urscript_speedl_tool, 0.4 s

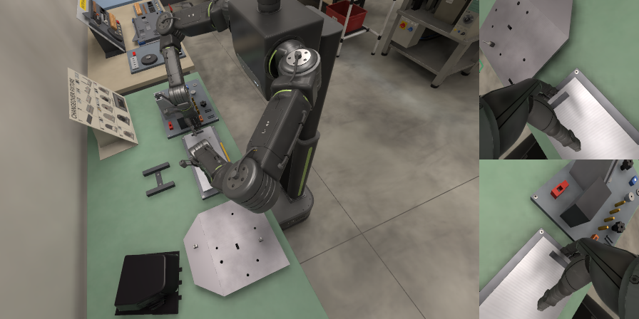R -288 755 693, 28 79 -54, -26 61 75, 81, tips 13 -11 103, 18 90 104, 3 91 105, -10 90 102, -24 88 86. L -189 754 453, -18 79 59, -35 -61 71, 81, tips 13 11 103, 18 -89 104, 3 -90 105, -11 -89 102, -24 -88 86. Base. Camera 1701, -9 82 57, 99 11 0

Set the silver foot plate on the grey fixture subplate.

speedl(in_tool([0.002, 0.012, 0.013, 0.00, 0.00, 0.00]), a=5) # right
rq_move(24) # right
set_thumb([0.000, 0.000, 0.000]) # right
set_index([0.000, 0.003, 0.000]) # right
set_middle([0.000, -0.002, 0.000]) # right
set_ring([0.000, 0.000, 0.000]) # right
set_little([0.000, 0.000, 0.000]) # right
speedl(in_tool([0.002, -0.012, 0.012, 0.00, 0.00, 0.00]), a=5) # left
rq_move(25) # left
set_thumb([0.000, 0.000, 0.000]) # left
set_index([0.000, 0.000, 0.000]) # left
set_middle([0.000, 0.000, 0.000]) # left
set_ring([0.000, 0.000, 0.000]) # left
set_little([0.000, 0.000, 0.000]) # left
set_base([0.000, 0.000, 0.000])
